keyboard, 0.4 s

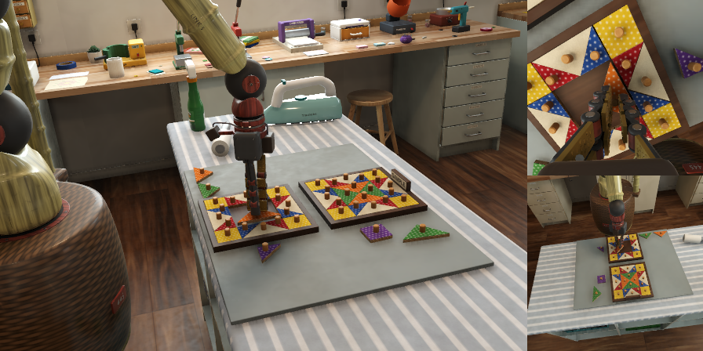R -54 541 1026, 0 100 -1, -19 -1 -98, 8. Base. Camera 597, -3 42 91, 100 7 0

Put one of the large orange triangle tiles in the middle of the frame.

> f8 s2 x8
